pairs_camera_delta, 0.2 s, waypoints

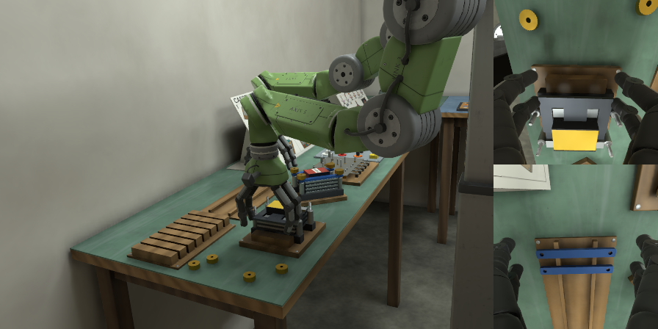R 76 -4 1419, 7 96 28, 86 8 -50, 126, tips 18 -79 144, 18 78 144, -18 78 144, -18 -78 144. L 49 126 962, 7 96 28, -86 -8 50, 90, tips 18 53 147, 18 -53 147, -18 -53 147, -18 54 147. Base. Camera 464, -7 -96 -28

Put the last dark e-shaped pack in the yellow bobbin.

R: thumb thumb_x=+0 thumb_y=+0 thumb_z=+0 index index_x=+0 index_y=+0 index_z=+0 middle middle_x=+0 middle_y=+0 middle_z=+0 ring ring_x=+0 ring_y=+0 ring_z=+0 | L: position x=+1 y=+0 z=+1 rotation rx=+0.2 ry=+0.0 rz=-0.1 grip=+15 thumb thumb_x=+0 thumb_y=+8 thumb_z=+0 index index_x=+0 index_y=-8 index_z=+0 middle middle_x=+0 middle_y=+2 middle_z=+2 ring ring_x=+0 ring_y=-4 ring_z=+2 | base forward=+0 left=+0 turn_left=+0.0
